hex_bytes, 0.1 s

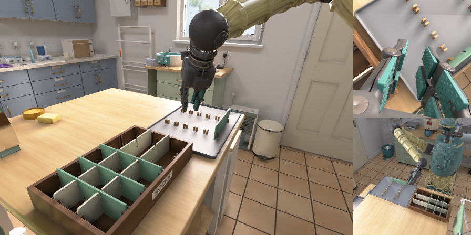R 48 200 571, -9 89 45, 98 1 19, 24. Camera 1226, 1 41 91, 100 -3 0

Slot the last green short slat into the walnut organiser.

8BC8FA8607617FE92AC91
